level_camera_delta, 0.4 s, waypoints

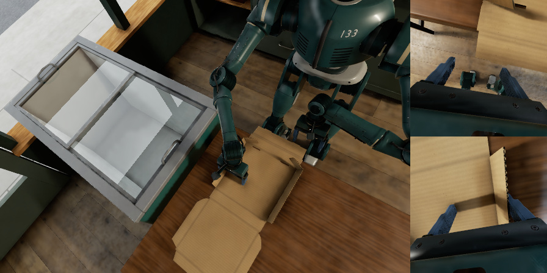R -87 963 281, -11 99 -12, -83 -2 56, 95. L 221 968 398, -10 95 -28, -81 9 59, 90. Base. Camera 1800, -18 88 43, 98 20 0

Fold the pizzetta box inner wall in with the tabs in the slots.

R506513497503501503488 L497524490492501506500 B500500500
